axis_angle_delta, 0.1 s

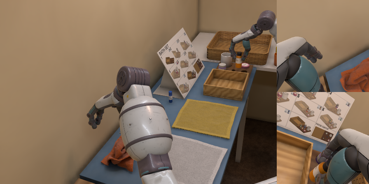R 499 -703 961, 0 1 -100, 95 -30 0, 27, tips 22 34 153, 30 81 154, 6 82 154. L 837 185 1034, 0 0 -100, -100 0 0, 119, tips 22 14 152, 30 -130 154, 6 -130 154. Camera 343 943 1693, 38 -77 -50, -91 -40 -8

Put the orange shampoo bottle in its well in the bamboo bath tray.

right position: -1.4 -4.9 -0.3; rotation: -0.31 0.23 -0.92 1.3; gripper: 1.2; thumb: 0.0 0.6 -0.1; index: 0.0 -0.4 -0.1; middle: 0.0 -0.2 -0.1
left position: 0.0 0.0 0.0
